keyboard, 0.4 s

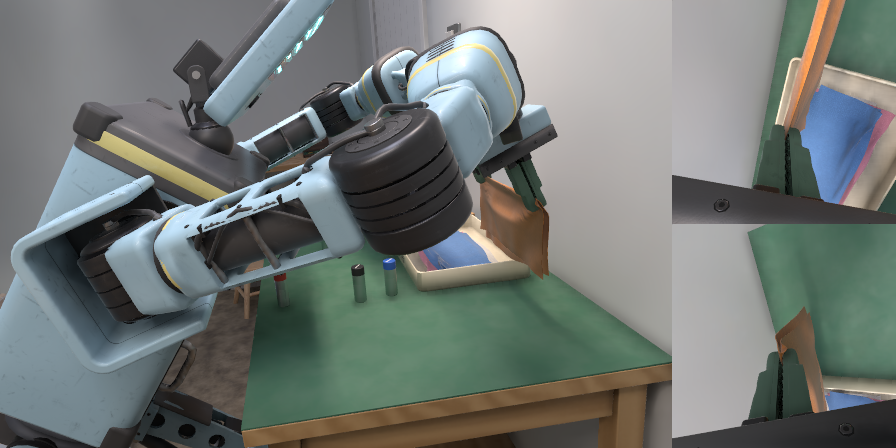R 261 189 675, 39 92 4, -92 39 -8, 2. L 246 188 881, 39 92 3, -92 39 -7, 2. Base. Camera 1178, -3 27 96, 99 11 0

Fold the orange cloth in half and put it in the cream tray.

R> d3 r1 w55 l2 x2 L> d3 r1 w55 l3 z3
